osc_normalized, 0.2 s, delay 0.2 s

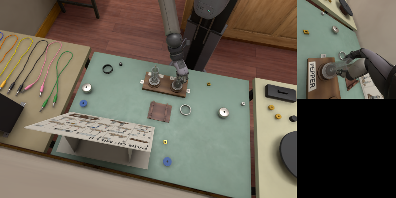R 455 66 126, 4 0 -100, 50 87 2, 30, tips 14 17 104, 19 59 104, 5 60 103, -8 36 47. Base. Camera 943 168 897, -35 -21 -91, -54 84 2

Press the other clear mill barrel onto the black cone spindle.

[0.002, 0.000, 0.038, 0.000, 0.000, 0.000, 0.63, 0.000, 0.000, 0.000, 0.000, 0.000, 0.000, 0.000, 0.000, 0.000, 0.000, 0.000, 0.000, 0.000, 0.000, 0.000]
